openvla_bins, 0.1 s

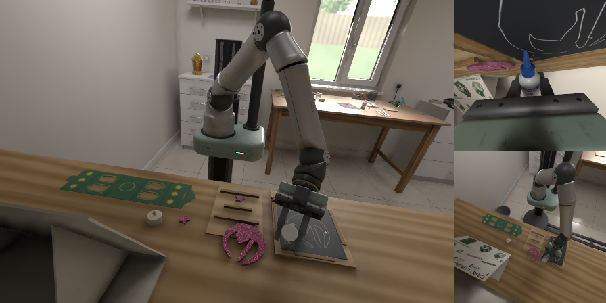R 134 194 470, -44 79 -43, 88 28 -39, 33. Base. Camera 422, 7 -88 -46

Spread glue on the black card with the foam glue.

128 128 128 128 128 128 65 128 128 128
